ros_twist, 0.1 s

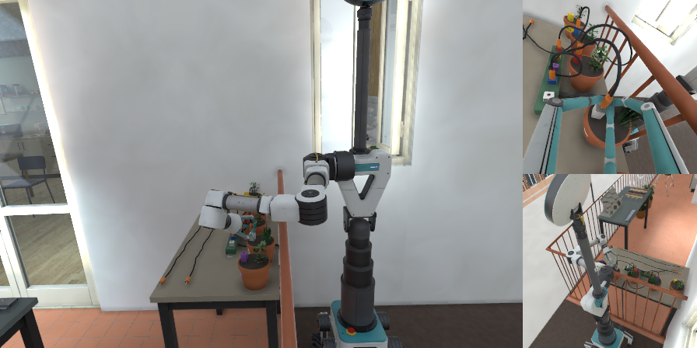R 111 -492 160, -74 44 -51, 51 86 -1, 6, tips 0 -20 197, 3 2 199, -4 3 199. Base. Camera 1339 -369 746, -96 -6 -27, -4 100 -6

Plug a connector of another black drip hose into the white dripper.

twist: {linear: {x: 0.004, y: 0.001, z: -0.012}, angular: {x: 0.00, y: 0.00, z: 0.00}}
gripper: {position: 0.045}
thumb: {thumb_x: 0.000, thumb_y: 0.000, thumb_z: 0.000}
index: {index_x: 0.000, index_y: 0.000, index_z: 0.000}
middle: {middle_x: 0.000, middle_y: 0.000, middle_z: 0.000}
cmd_vel: {linear: {x: 0.000, y: 0.000}, angular: {z: 0.00}}
